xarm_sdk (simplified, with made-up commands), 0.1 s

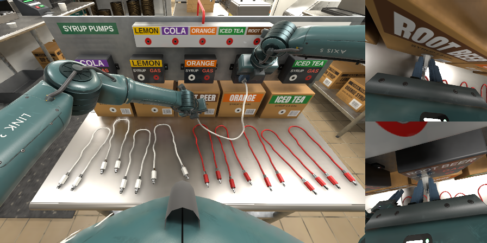R 626 -237 226, 57 -1 -82, 0 -100 1, 14. L 626 -68 52, 58 -28 -76, -1 -94 34, 16. Base. Head 0 46. Camera 111 0 519, 70 0 -72, 0 -100 0
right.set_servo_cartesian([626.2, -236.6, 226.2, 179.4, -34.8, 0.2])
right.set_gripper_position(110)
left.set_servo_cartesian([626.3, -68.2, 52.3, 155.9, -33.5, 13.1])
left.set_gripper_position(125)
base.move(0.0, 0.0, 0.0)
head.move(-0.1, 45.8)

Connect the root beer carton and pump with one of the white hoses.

right.set_servo_cartesian([624.1, -235.7, 226.4, 179.4, -34.7, 0.1])
right.set_gripper_position(233)
left.set_servo_cartesian([625.2, -67.3, 53.3, 156.4, -33.6, 12.8])
left.set_gripper_position(233)
head.move(-0.2, 45.7)
